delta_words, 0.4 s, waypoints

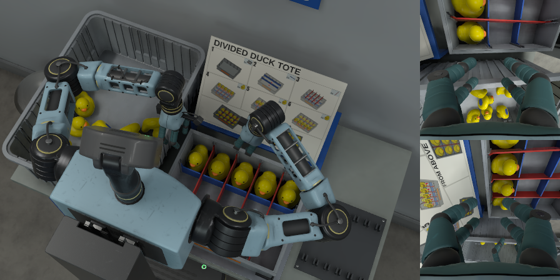R 87 1447 661, -19 97 18, -43 9 -90, 36, tips 19 -26 131, 19 26 131, -19 26 131, -19 -26 131. L -124 1481 686, -1 98 -19, -39 -18 -90, 40, tips 19 28 131, 19 -28 131, -19 -28 131, -19 28 131. Base. Camera 1699, -1 91 41, 100 1 0

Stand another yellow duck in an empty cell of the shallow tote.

R right 0 tipaway 0 open 1t500500500i500500500m500500500r500500500 L left 130 tipnear 1 tipleft 1 close 1t500500500i500500500m500500500r500501500 B500501500
